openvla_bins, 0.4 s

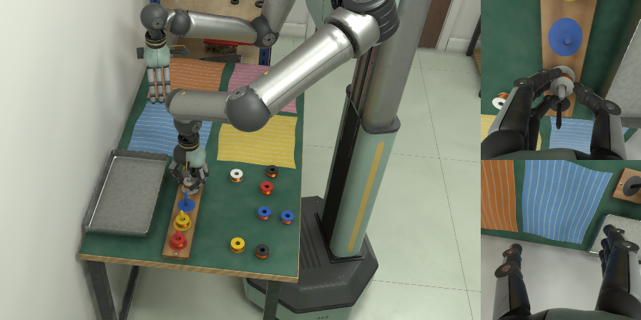R -251 -238 1761, -4 70 71, 17 71 -69, 126, tips 0 -75 145, 23 74 147, 0 74 147, -23 74 147. L -148 60 1682, -3 70 71, -99 -10 5, 31, tips 0 27 145, 23 -7 146, 0 -22 147, -23 -2 146. Base. Camera 1294, 4 -70 -71

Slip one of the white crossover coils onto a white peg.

128 128 128 128 128 128 255 128 128 128 128 128 128 128 128 128 128 128 128 128 134 133 128 128 128 33 128 128 128 128 128 128 128 128 128 128 128 128 128 128 128
